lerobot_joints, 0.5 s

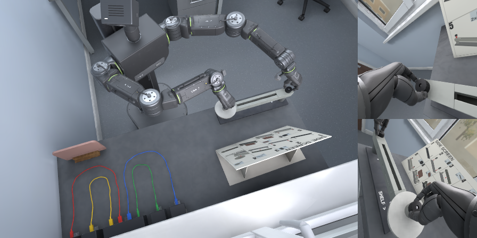R joints 98 -9 -94 73 64 -76 77, 531 186 150, 0 0 -100, 98 18 0, 13, tips 12 22 104, 15 56 105, 6 37 53, -8 36 47, -18 35 43. L joints 100 53 -110 52 84 -51 29, 662 512 126, 0 1 -100, -91 -42 0, 13, tips 16 -21 104, 12 -56 105, 6 -38 53, -9 -36 47, -19 -35 43. Torso joints 598. Base. Camera 784 -251 1135, -33 19 -92, 62 78 -6
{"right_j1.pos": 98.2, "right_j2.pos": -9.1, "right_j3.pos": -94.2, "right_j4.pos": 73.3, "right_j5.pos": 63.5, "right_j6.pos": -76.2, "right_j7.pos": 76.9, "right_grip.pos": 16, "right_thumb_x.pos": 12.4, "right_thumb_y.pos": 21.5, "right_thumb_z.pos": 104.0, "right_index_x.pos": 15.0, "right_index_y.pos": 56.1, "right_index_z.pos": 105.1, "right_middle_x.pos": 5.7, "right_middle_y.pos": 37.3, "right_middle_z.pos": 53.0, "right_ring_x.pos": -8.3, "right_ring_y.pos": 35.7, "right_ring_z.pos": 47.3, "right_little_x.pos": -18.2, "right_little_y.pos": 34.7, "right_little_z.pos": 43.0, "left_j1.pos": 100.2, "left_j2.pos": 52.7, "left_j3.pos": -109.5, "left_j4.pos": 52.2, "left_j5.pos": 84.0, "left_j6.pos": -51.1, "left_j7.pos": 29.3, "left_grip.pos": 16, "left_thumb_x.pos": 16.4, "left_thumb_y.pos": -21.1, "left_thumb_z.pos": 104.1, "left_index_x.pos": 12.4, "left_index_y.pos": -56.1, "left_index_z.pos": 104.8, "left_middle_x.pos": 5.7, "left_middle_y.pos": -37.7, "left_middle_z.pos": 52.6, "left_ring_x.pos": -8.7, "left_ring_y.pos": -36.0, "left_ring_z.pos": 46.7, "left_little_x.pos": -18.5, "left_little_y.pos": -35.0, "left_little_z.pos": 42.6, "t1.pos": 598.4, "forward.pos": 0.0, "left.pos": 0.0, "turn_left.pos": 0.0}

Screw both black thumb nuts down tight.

{"right_j1.pos": 98.7, "right_j2.pos": -8.2, "right_j3.pos": -94.0, "right_j4.pos": 75.3, "right_j5.pos": 63.4, "right_j6.pos": -76.9, "right_j7.pos": 78.0, "right_grip.pos": 1, "right_thumb_x.pos": 20.9, "right_thumb_y.pos": 53.4, "right_thumb_z.pos": 90.7, "right_index_x.pos": 19.4, "right_index_y.pos": 22.7, "right_index_z.pos": 89.3, "right_middle_x.pos": 5.8, "right_middle_y.pos": 37.3, "right_middle_z.pos": 52.9, "right_ring_x.pos": -8.4, "right_ring_y.pos": 35.2, "right_ring_z.pos": 47.1, "right_little_x.pos": -17.9, "right_little_y.pos": 34.7, "right_little_z.pos": 43.0, "left_j1.pos": 101.4, "left_j2.pos": 53.8, "left_j3.pos": -109.8, "left_j4.pos": 54.9, "left_j5.pos": 82.8, "left_j6.pos": -51.6, "left_j7.pos": 30.7, "left_grip.pos": 0, "left_thumb_x.pos": 14.0, "left_thumb_y.pos": -49.0, "left_thumb_z.pos": 93.8, "left_index_x.pos": 18.4, "left_index_y.pos": -24.9, "left_index_z.pos": 90.0, "left_middle_x.pos": 5.7, "left_middle_y.pos": -37.7, "left_middle_z.pos": 52.5, "left_ring_x.pos": -9.0, "left_ring_y.pos": -35.4, "left_ring_z.pos": 47.3, "left_little_x.pos": -18.2, "left_little_y.pos": -35.0, "left_little_z.pos": 42.6, "t1.pos": 598.4, "forward.pos": 0.4, "left.pos": 0.3, "turn_left.pos": 0.0}
